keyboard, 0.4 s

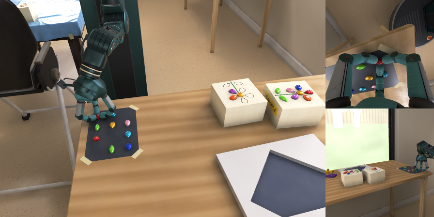R -237 540 610, 0 100 -1, 68 0 74, 13, tips 0 -15 137, 13 7 136, -13 8 136. Base. Camera 1299, -3 64 76, 100 5 0

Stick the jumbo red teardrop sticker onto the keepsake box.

> d1 r29 s1 e1 x13 index 1 -1 1
